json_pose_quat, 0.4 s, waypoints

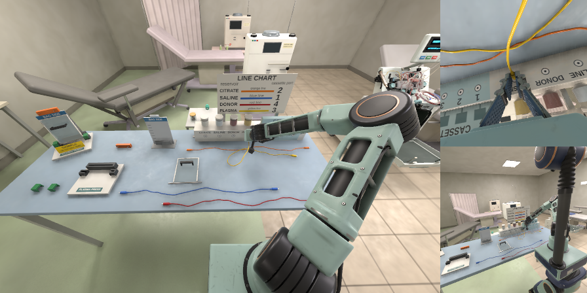R 671 -40 70, 68 1 -73, -1 100 0, 11. Base. Camera 1 135 676, 70 0 -71, 0 -100 0
{"arm": {"position": [0.671, -0.040, 0.070], "rotation": [0.367, -0.007, 0.930, 0.002], "gripper": 0.011}, "base": [0.000, 0.000, 0.000]}

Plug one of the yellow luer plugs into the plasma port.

{"arm": {"position": [0.674, -0.041, 0.069], "gripper": 0.000}}
